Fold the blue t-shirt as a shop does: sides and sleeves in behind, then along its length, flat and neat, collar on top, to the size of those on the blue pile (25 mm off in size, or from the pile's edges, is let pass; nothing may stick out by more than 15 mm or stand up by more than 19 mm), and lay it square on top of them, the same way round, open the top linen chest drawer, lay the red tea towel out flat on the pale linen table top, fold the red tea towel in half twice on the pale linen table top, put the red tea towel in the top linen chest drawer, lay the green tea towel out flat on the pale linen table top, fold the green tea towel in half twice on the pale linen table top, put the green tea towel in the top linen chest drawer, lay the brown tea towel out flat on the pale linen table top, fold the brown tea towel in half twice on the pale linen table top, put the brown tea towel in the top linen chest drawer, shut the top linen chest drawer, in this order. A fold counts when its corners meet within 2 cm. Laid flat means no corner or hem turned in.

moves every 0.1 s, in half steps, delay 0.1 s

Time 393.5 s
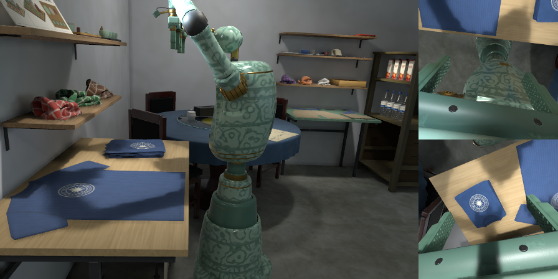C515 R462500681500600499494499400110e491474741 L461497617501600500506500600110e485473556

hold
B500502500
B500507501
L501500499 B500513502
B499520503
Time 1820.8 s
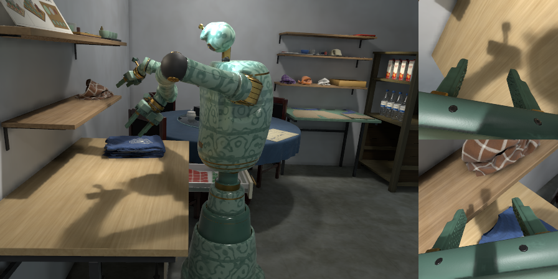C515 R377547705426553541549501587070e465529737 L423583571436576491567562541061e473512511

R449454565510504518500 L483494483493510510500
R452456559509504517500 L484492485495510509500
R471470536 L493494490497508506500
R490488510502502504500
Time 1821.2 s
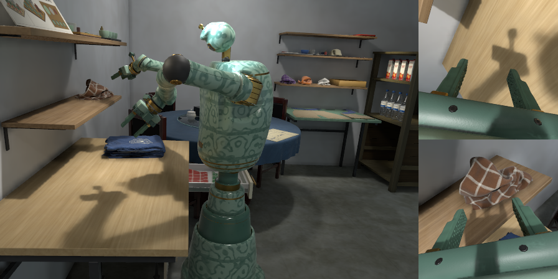C515 R367538718422542547551500586070e465529737 L419581568430571492566568533061e474513508

hold
hold
hold
hold
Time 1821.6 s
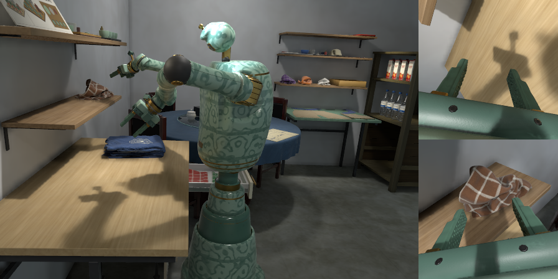C515 R366538718422541547552500585070e465529737 L419581567430571493565568533061e475513507

hold
hold
R501500499
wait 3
R474506492497506497503
R449514487494512494507e438484466
R439520486494516492500e431480457 Le501498501
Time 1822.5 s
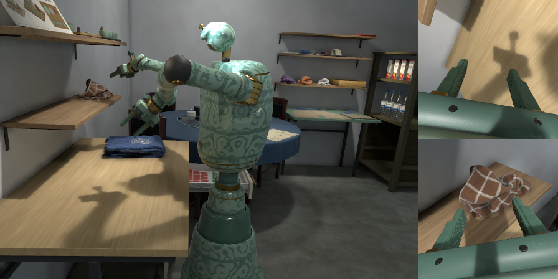C515 R363539717424543549554501584077e459528733 L420581568430571493565568533061e475513507

R442518489496518493504e434482456
R447518491496518493500
R450518494493518493503
R455520496493516493500
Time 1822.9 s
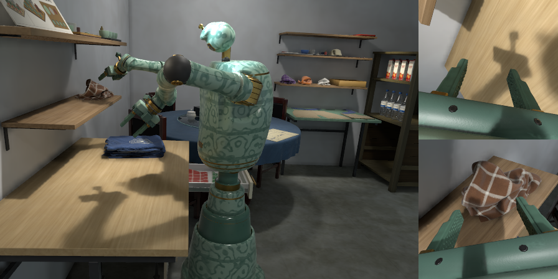C515 R351543715433549556565500576084e446525723 L419581567430571493565568533061e475513507

R458520498493516493504
R465520500494516494500
R469520501494516494500
R469522506
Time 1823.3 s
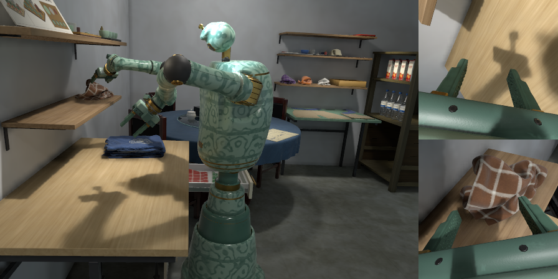C515 R342548715443554561573500568088e437524713 L419581567430571493565568533061e475513507

R471524513499504499500
R471526525
R473528532
R474526536
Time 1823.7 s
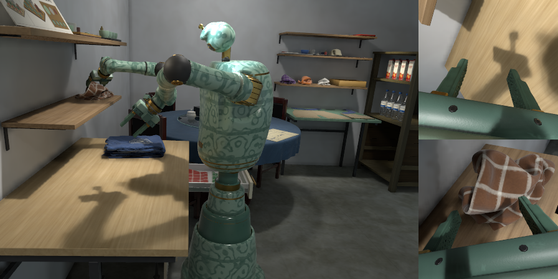C515 R335553719446556563576500565088e433526708 L419581567430571493565568533061e475513507

R478524535
R485518527
R492510520
R496504510
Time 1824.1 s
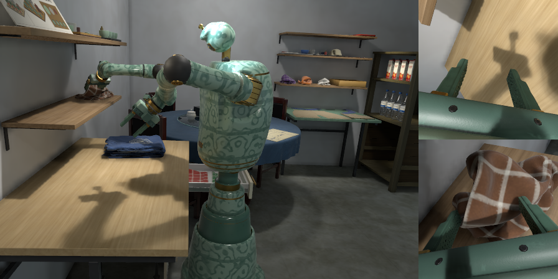C515 R331558725446556563576500565088e432528706 L419581567430571493565568533061e475513507

hold
hold
R501498501500500500490
R501498501500500500490
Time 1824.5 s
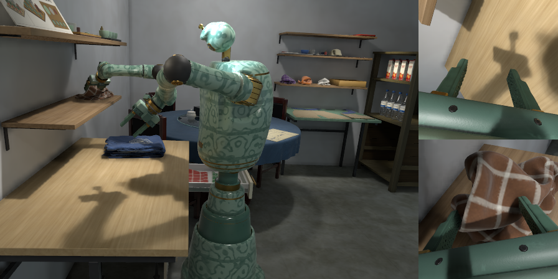C515 R331559726446556563576500565088e432528706 L419581567430571493565568533061e475513507

R501498501500500500490
hold
hold
R501498499500500500490
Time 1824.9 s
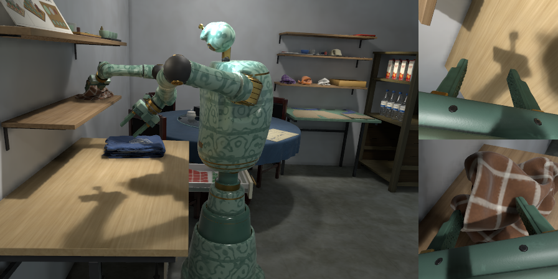C515 R331559726446556563576500565078e432528706 L419581567430571493565568533061e475513507

R501498499500500500488
hold
R501500501500500500478
hold
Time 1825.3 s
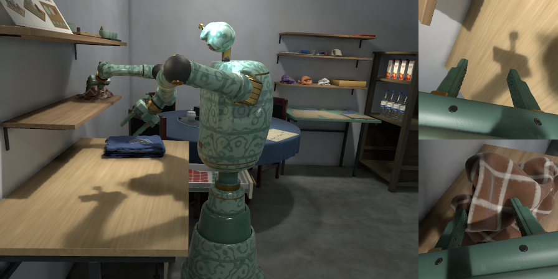C515 R331559726446556563576500565044e432528706 L419581567430571493565568533061e475513507

hold
R501498499
R501498499500500500478
hold
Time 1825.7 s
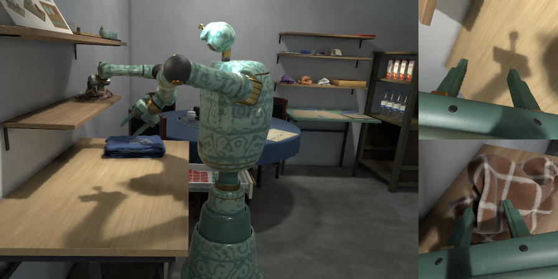C515 R331559726446556563576500565022e432528706 L419581567430571493565568533061e475513507

hold
hold
R501498501501500501490
R501498501501500501490
R501500499500500500494
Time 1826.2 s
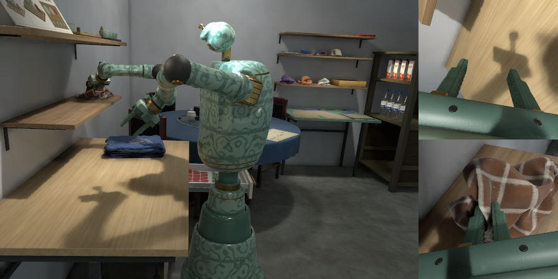C515 R331559726446555563576500565012e432528706 L419581567430571493565568533061e475513507

R501500499500500500494
hold
R501498501500500500495
hold
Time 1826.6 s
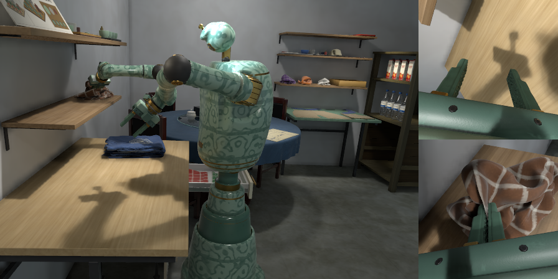C515 R331559726446555563576500565002e432528706 L419581567430571493565568533061e475513507

hold
hold
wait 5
R514476485501494501500 L500496486499502504500
R528452471503486503500 L499494472496504507500
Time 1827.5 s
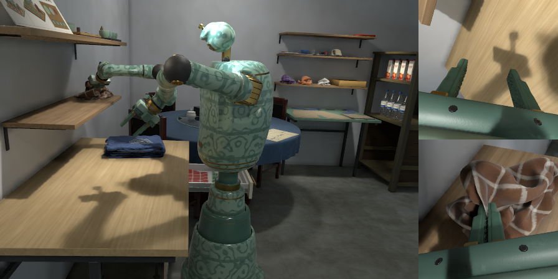C515 R332557725445555562575500567002e433528708 L419581566429570493565569532061e475513506

R537442464504484504500e535478547 L502492463495506509500
R539444462503484506500 L502492463495506509500
R539450459504484504500 L499492463496504510500
R540454455504484504500 L499492463496504510500
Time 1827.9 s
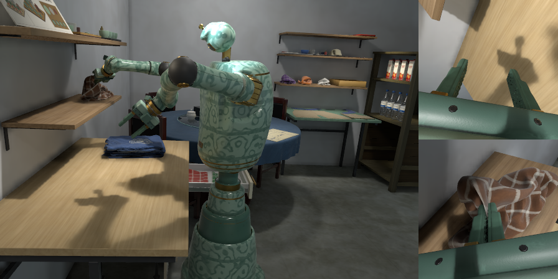C515 R339546717435551557566500575002e440524717 L419580559424565493561574527061e481514499

R543456449504482504500 L502492463495506509500
R548458444503478506500 L502492463495506509500
R551462438504476507500 L500492465496504510500
R553466435504476507500 L500492465496504510500
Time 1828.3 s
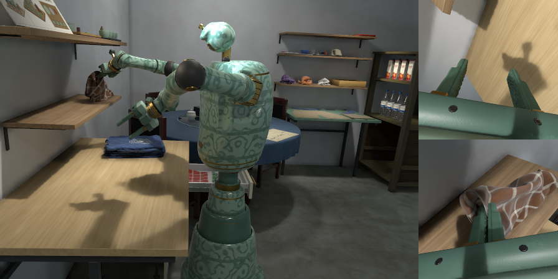C515 R349537705425547547554500584002e446524723 L419578551420560494557579522061e487516493

R555466431503478506500 L499492463495506509500
R556466426503476506500 L500492462495506509500
R555466425503476506500 L502492463496504510500
R553464426503476506500 L502494463496504510500
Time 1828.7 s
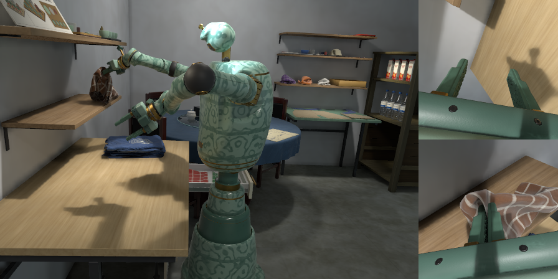C515 R360531690416542535538500592002e449523726 L419577544416554496553583517061e495518486

R549462428500476506500e507482501 L500494465495506509500
R548458427500474506500 L499492463495506509500
R550454424499474507500 L500490465495504509500
R549452425497474506500 L502492463496504510500e536504482
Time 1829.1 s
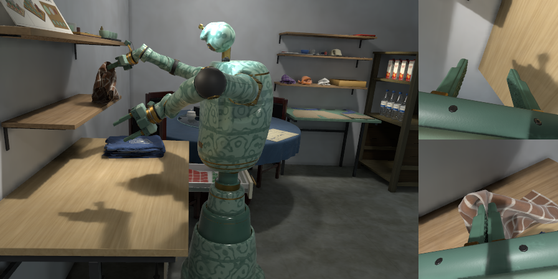C515 R370522674409538519521501598002e450520726 L419575536413549497548587512061e503520482

R549450425497474506500 L500492465496506510500e539506482
R548450424497474506500 L500492465495506509500e545518479
R545452421497474506500 L500492465495506509500e542524482
R542454421497474506500 L502492463496504510500e545522482
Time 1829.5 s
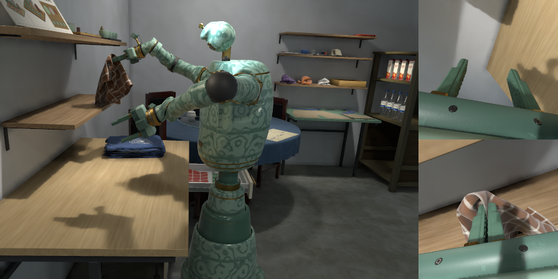C515 R380511658406534501503504600002e449515724 L419574529409542499542590507061e512523478

R536462421499474504500 L500494465496504510500e538516486
R533460421497474506500 L500488465496506510500e542508488
R529470423500476506500 L502494463495506509500
R529468420502480504500 L502490463495506509500
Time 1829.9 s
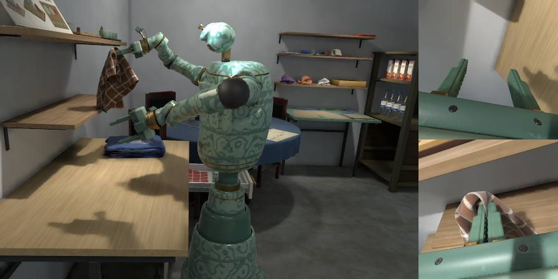C515 R387504641406531484485505599002e445510718 L419572521407536501536593502061e520526475

R528476421501482501500 L502494466496504507500
R525474422501482501500 L501492467497504509500
R525476422500482503500 L501496479497504506500
R525474422500484503500
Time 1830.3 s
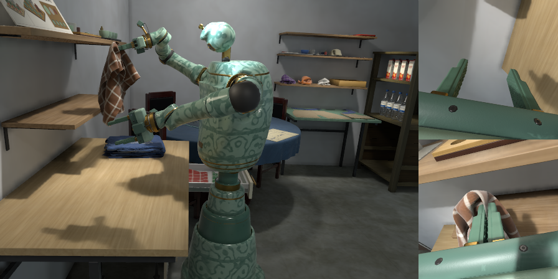C515 R392499624409530473472503596002e439504708 L419571515405531503531595499061e526528474

R523476420500484503500
R522478419501482501500
R520482417501482501500
R520482417500482503500
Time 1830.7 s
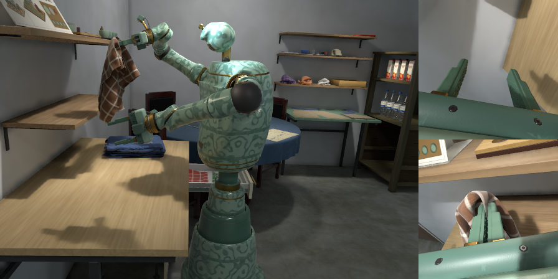C515 R397494607412529462461502592002e435498696 L419571514405531504531595499061e526528474

R516484416500482503500
R515486418500482503500
R513488416500482503500
R509490421502484504500
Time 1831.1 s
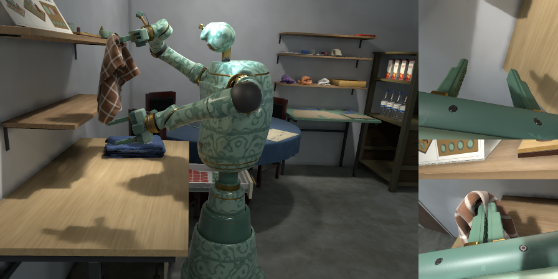C515 R400491589417528452450501587002e431496683 L419571514405531504531595499061e526528474

R506494450500488503500
hold
R500498503
hold
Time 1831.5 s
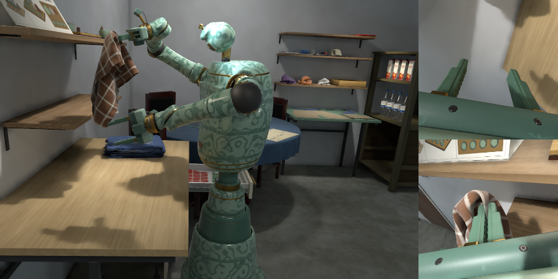C515 R400491583419528448445500584002e430496679 L419571515405531504531595499061e526528474

hold
hold
hold
L500498500
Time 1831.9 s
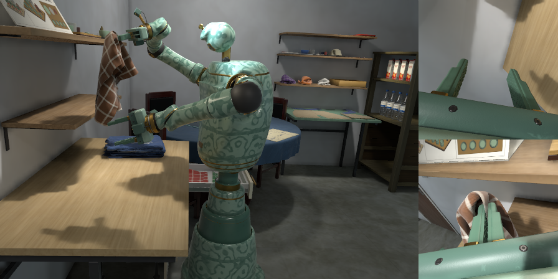C515 R400491582419528448445500584002e430497679 L419571514405531504531595499061e526528474

hold
hold
hold
hold
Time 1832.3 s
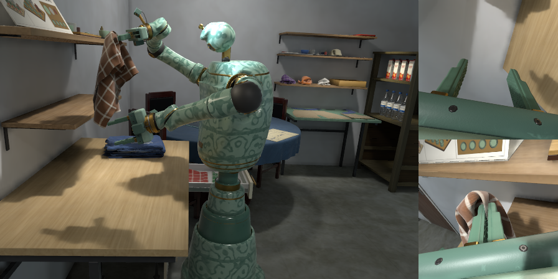C515 R400491582419528448445500584002e430496679 L419571514405531504531595499061e526528474

B501505498
B502513493
B503522488
B504530484
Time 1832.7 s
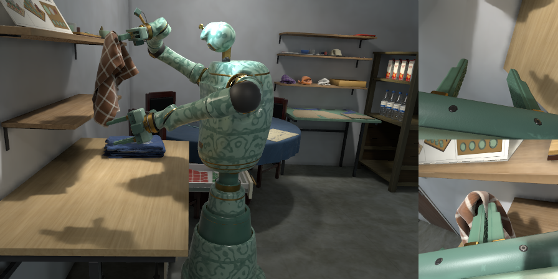C515 R400491581418527449447500585002e432497676 L418571512405531505531595498061e525528469

B505537480
B507543476
B508548473
B508553471
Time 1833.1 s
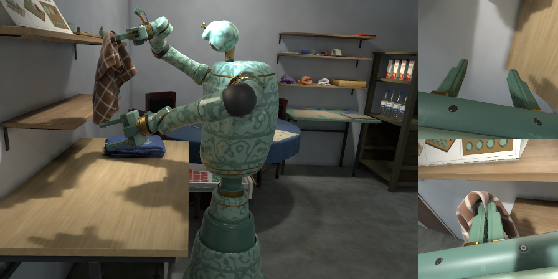C515 R401491571415527455453500588002e440496665 L414571502406531512531595496061e518528452

B508556470
B509558468
B510558468
B509556469
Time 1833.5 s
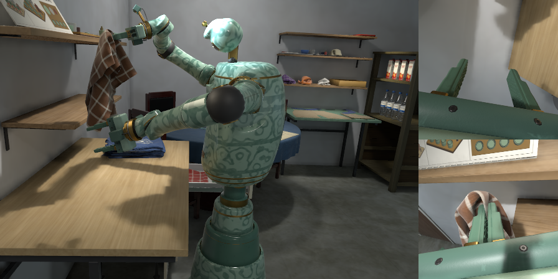C515 R402491559411527463461500592002e448497649 L408571488407531520530595493061e506528430

B508554470
B508550473
B507545476
B506538479
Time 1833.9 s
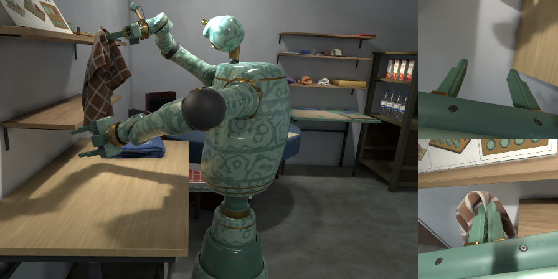C515 R401491548409528470469500595002e455497634 L401571477409531528530595491061e495528411

B505531483
B503524487
B502515492
hold
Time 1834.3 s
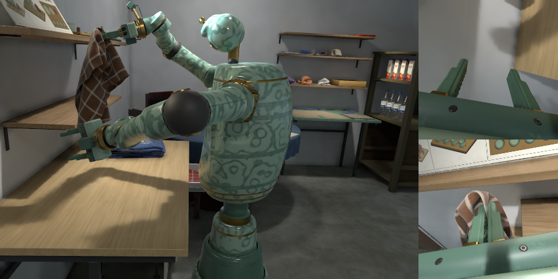C515 R400491542408528474473500596002e457497626 L398571472410531532529595490061e488528402

hold
hold
hold
hold
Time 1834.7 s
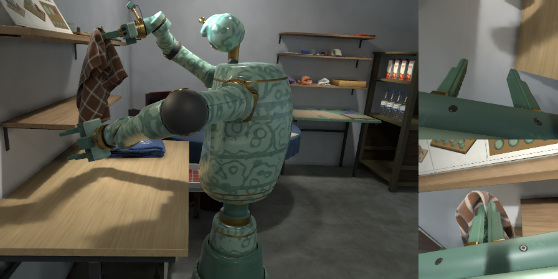C515 R400491543408527474473500596002e457497626 L397571472410531532529595489061e488528401

hold
hold
hold
hold
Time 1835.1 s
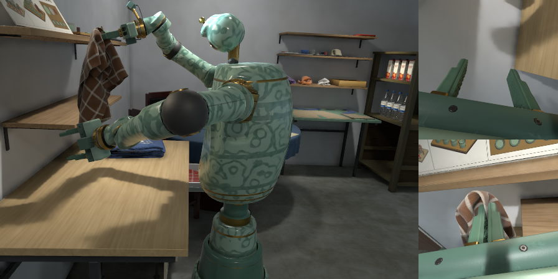C515 R400491543408528474473500596002e457497626 L397571472410531532529595489061e488528401

hold
hold
hold
hold
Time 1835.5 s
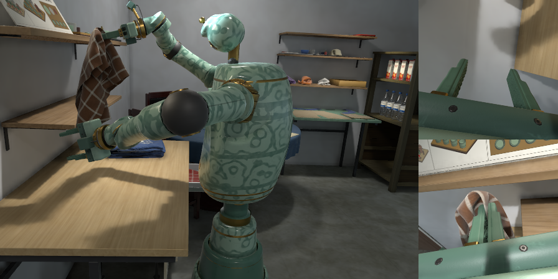C515 R400491543408528474473500596002e457497626 L397571472410531532529595489061e488528402

hold
hold
L514502502493510510500
L528506505488520519497
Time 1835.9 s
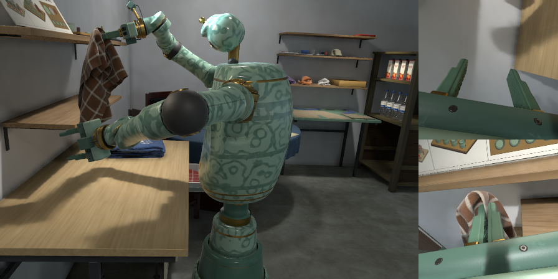C515 R400491543408528474473500596002e457497626 L398571472410530533527595487061e489528401

L537510508486524523500
L536510509485526524500
L534510510485526524500
L533508512485526524500
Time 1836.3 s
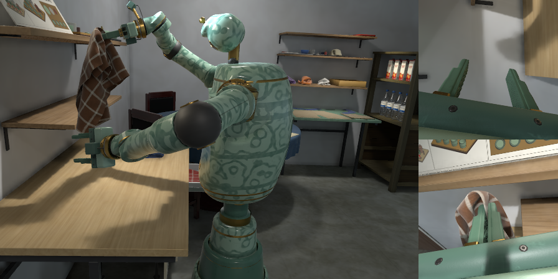C515 R400491543408528474473500596002e457497626 L405573474414519547506596473058e496534398

L533508512486526523500
L531510513486524523500
L529510513485524524500
L527510515485526524497
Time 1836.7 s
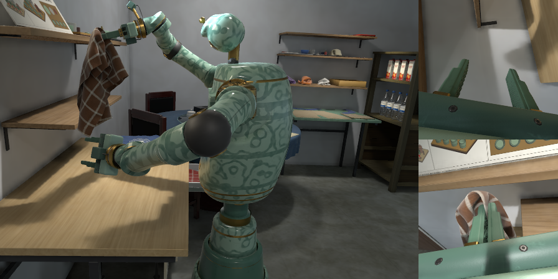C515 R400491543408528474473500596002e457497626 L412575477421510560484592464058e500537397

L527510515485526524500
L526510516485526524500
L523510516484526523500
L520510516484524523500
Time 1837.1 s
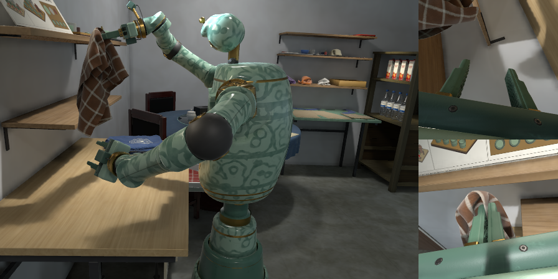C515 R400491543408528474473500596002e457497626 L417578480432505573462583459055e500538397

L517510517485514527500
L515512517484504532500
L513510518484498534500e483510506
L512510519485496533497
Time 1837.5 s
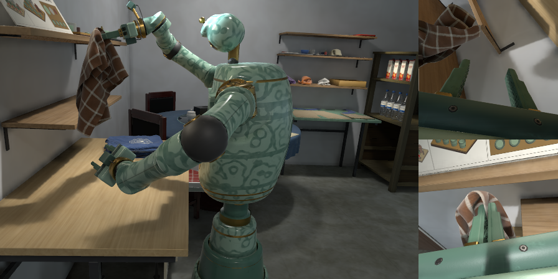C515 R400491543408528474473500596002e457497626 L420580483436499576443567453055e497540398

L511510524485496533500
L511510527485496533500
L511510529485496533500
L511510532484496532500
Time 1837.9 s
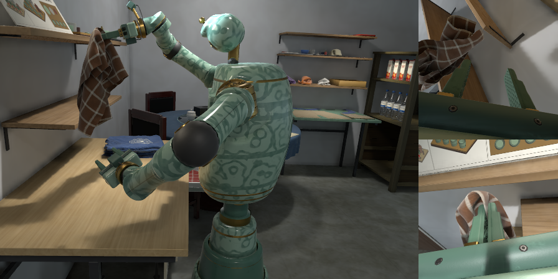C515 R400491543408528474473500596002e457497626 L422583489434492575431546445052e493544400

L509510534484498532500
L509510537485498533500
L507510539485496533500
L507510539485496533497
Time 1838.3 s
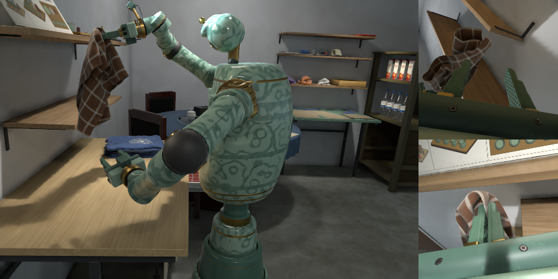C515 R400491543408528474473500596002e457497626 L424585496436485575424522439052e487550404

L505512541484498532497
L504510537487498529500
L502506524492498520500
hold
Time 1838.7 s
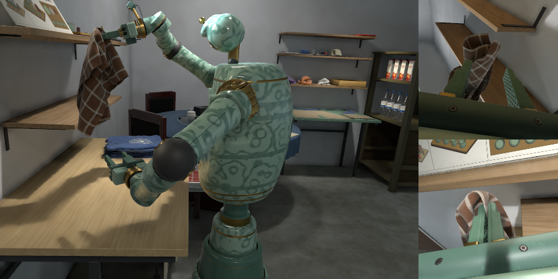C515 R400491543408528474473500596002e457497626 L424587503438479576423500437049e482555409

L501500501
hold
hold
hold
hold
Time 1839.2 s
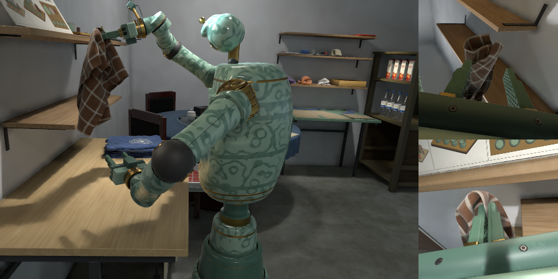C515 R400491543408528474473500596002e457497626 L425587504438479576423500437049e482555409

hold
hold
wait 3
L495496511500492500500e489504509
L488494524501484501500
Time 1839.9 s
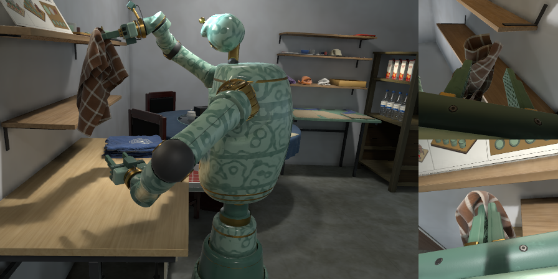C515 R400491543408528474473500596002e457497626 L424587504437479575423500436049e481556410

L484494532503480503500
L484494532503478503500
L485492530502480504500
L487492529502480504497
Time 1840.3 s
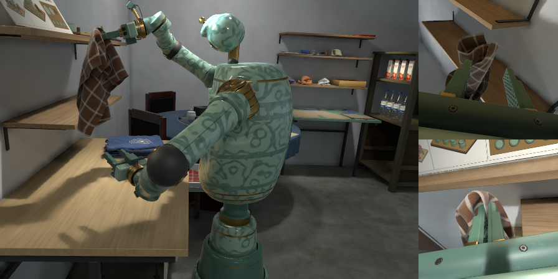C515 R400491543408528474473500596002e457497626 L421586510428476565433500426049e477563415

L485494527503480503500
L485494530503480503500
L485494530503480503500
L487492529503478503500
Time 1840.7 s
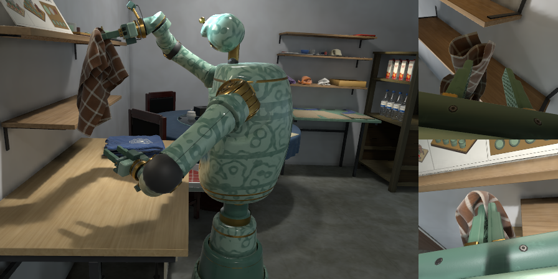C515 R400491543408528474473500596002e457497626 L417584516420473554445499417046e474570423

L487492529503478503500
L487494529503480503497
L487494529502480504500
L488494527502480504500
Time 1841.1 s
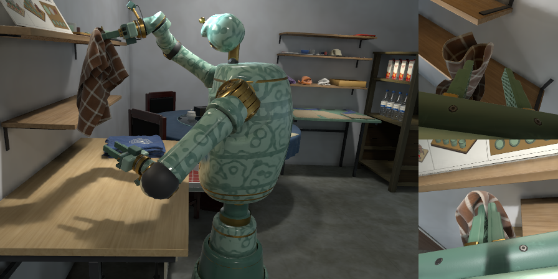C515 R400491543408528474473500596002e457497626 L414583522413471540458500409043e472578434

L495496517501488501500e491516533
hold
hold
hold
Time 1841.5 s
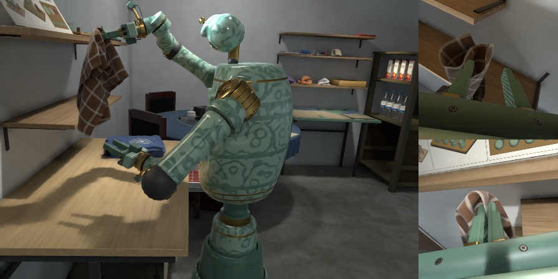C515 R400491543408528474473500596002e457497626 L413583525411469534465500406043e471581438

L500498500
hold
hold
L488498510503494506500
